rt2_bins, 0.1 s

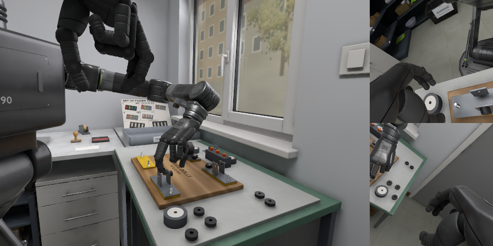R 416 -158 347, 0 0 -100, 82 58 0, 37, tips 15 21 124, 24 72 125, 6 73 125, -10 40 66, -22 39 59. L 429 120 130, -2 0 -100, 56 83 -1, 54, tips 15 -12 124, 24 -81 125, 6 -81 125, -10 -40 66, -21 -39 60. Base. Camera 567 -385 335, -20 97 -15, 98 21 2

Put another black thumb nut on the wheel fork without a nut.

0 128 128 128 128 128 128 157 128 128 128 128 128 128 128 128 128 128 128 128 128 128 128 139 110 127 129 128 147 112 128 128 128 128 128 128 128 128 128 128 128 128 128 128 128 128 128 128
